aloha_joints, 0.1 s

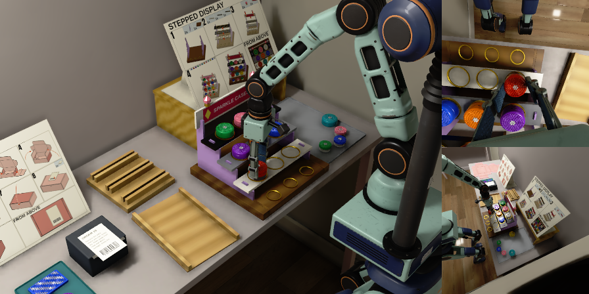R joints -4 21 9 122 -6 37 -3, 417 85 108, 0 0 -100, -35 94 0, 54. Torso joints 346. Base. Camera -464 1112 1206, 56 -56 -61, -71 -70 -1
[-0.077, 0.361, 0.161, 2.136, -0.096, 0.652, -0.055, 0.39, 0.346, 0.000, 0.000, 0.000]

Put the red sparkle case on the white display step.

[-0.079, 0.382, 0.158, 2.138, -0.103, 0.630, -0.054, 0.36, 0.346, 0.000, 0.000, 0.000]
